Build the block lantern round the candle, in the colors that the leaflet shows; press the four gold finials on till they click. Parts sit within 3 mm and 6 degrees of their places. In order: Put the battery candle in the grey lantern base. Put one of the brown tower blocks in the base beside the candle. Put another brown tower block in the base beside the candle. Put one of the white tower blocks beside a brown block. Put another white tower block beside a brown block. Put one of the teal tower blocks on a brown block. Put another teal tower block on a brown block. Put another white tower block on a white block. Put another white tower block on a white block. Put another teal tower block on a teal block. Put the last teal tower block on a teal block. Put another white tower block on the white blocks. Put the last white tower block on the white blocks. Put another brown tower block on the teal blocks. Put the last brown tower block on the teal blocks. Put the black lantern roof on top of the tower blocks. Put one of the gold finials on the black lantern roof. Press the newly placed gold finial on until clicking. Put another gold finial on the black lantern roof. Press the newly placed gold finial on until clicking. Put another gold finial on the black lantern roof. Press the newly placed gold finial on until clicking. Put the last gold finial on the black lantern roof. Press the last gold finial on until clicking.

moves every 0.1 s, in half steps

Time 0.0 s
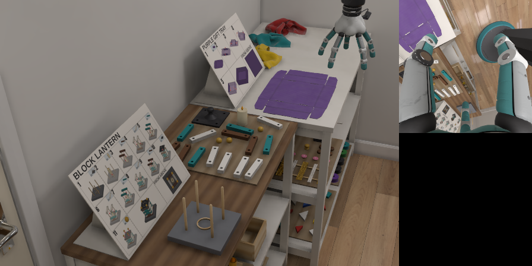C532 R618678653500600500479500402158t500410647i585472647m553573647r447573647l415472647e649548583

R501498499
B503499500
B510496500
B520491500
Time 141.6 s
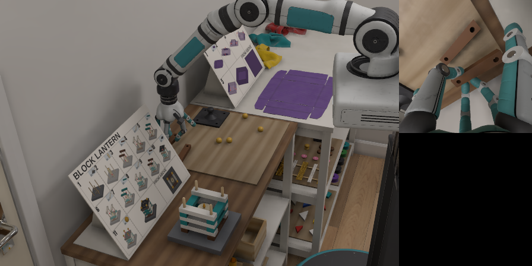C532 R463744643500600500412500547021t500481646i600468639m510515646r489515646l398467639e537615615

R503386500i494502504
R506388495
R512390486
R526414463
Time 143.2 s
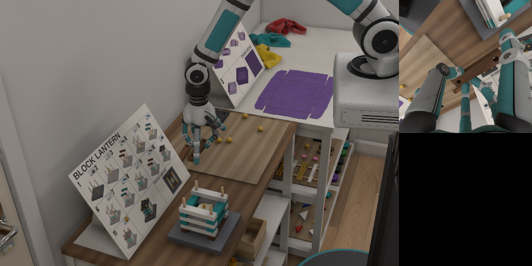C532 R492715581500600501410499543021t500481646i594469643m511515646r489515646l400468640e552570581

R491510392497496500500
R484510393
R480510394
R481508407
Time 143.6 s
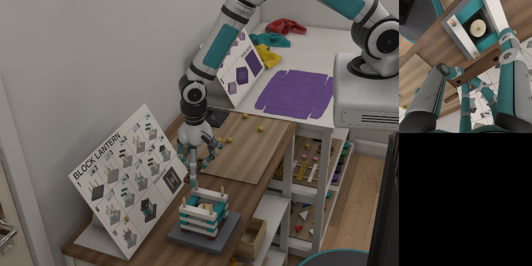C532 R488718557500600500409500541021t500481646i594469643m511515646r489515646l400468640e550574569

R485506427
R492502456499498501500r500495498
R498500483
hold
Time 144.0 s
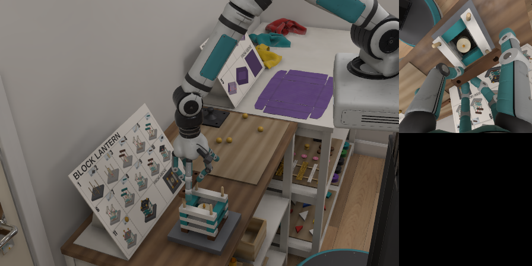C532 R486719546500600500408500540021t500481646i594469643m511515646r489515646l400468640e549577564

hold
hold
R501504501500502500500
R501510501
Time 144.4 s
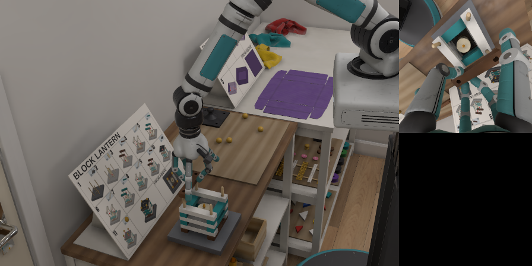C532 R486720546500600500409500541021t500481646i594469643m511515646r489515646l400468640e549578564

R503512503
R503510503
R503510503
R501512501
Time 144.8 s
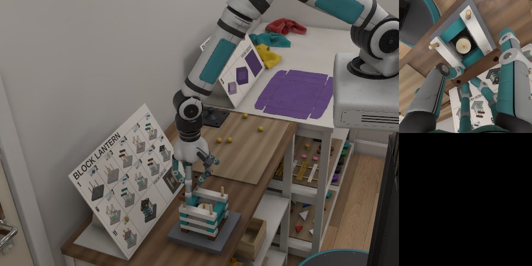C532 R486722546500600500409500541021t500481646i594469643m511515646r489515646l400468640e547580563

R501520501
R501526501t500505498m500497499r500497499
R504528502t500502500m500499500r500499500l499500500
R504524502t500499500m500501500r500501500
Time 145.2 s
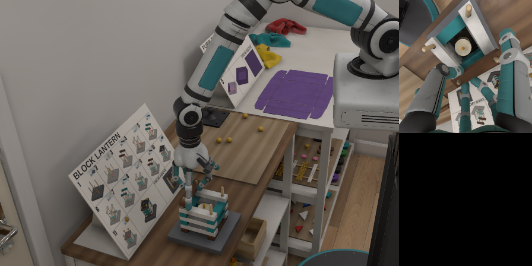C532 R486728546500600500409500541022t500480647i594469643m511515646r489515646l400468640e545583563

R501512501m501501500r499501500
Rt500499499
Rm501501500r499501500l501500501
R504498502t500498500m501501500r499501500l500500501
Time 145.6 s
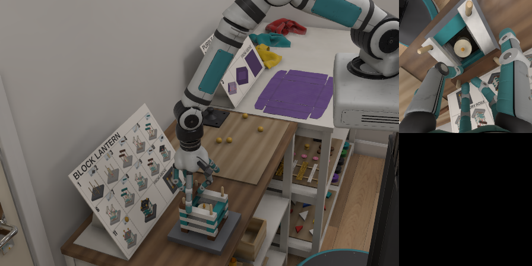C532 R486730546500600500409500541025t500479646i594469643m512516646r488516646l399468639e544585563

Rm501501500r499501500l501500501
Ri503499498m501501500l498499499
R501486501i510497493m501501500r499501500l494498495
R501466501i512496492m501501500l492497493
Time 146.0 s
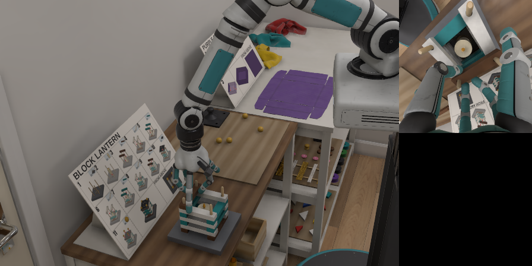C532 R486729546500600500409500541028t500477647i597469641m513517646r487517646l399468639e545584563

R501438507i512496491m501501500l494498495
R499414517i510497492l494498495
R499426544i507498494l489496490
R495470578
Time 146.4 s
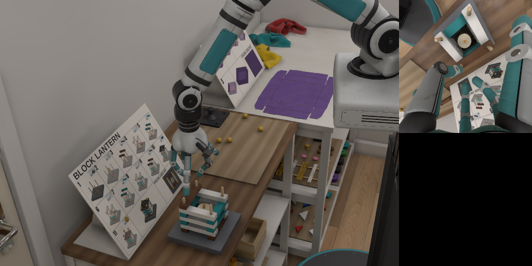C532 R485715550499600500409499541029t500477647i610464631m513518646r487518646l395466636e550574566

R491508603499498499500i502499498l491497492
R488524608500496500500r500501500l494498494
R489528607500494500500l496499496
R493530606l498499498
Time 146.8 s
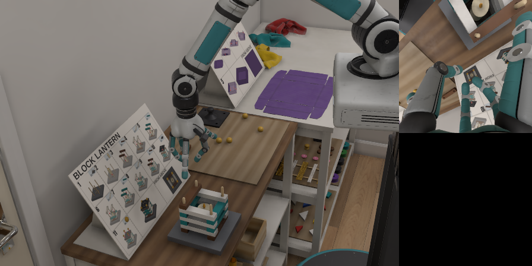C532 R483719572500600499408500538029t500477647i612464630m513518646r487518646l389464631e547576578

R492528607501496501500l499500499
R492530607503496500500l498499498
R491530606501496501500l499500499
R492532604500496500500
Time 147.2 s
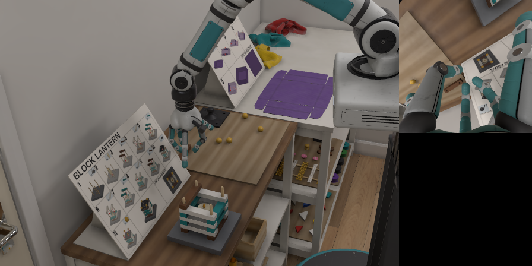C532 R480725595500600500407500536030t500477647i612464629m513518646r487519646l387463629e543582590

R491532606500496500500
R491534606501496501500
R491534606501496501500
R491532606501496501500
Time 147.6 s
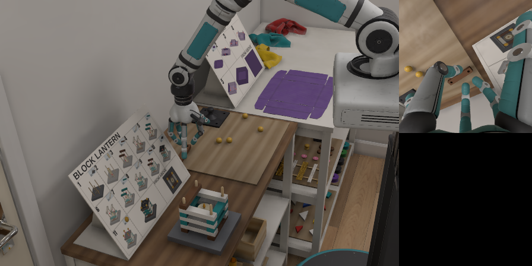C532 R478733618500600499406500533030t500477647i612463629m513518646r487519646l387464629e541591602

R491534603
R491536600501498501500
R493540582
R497542551
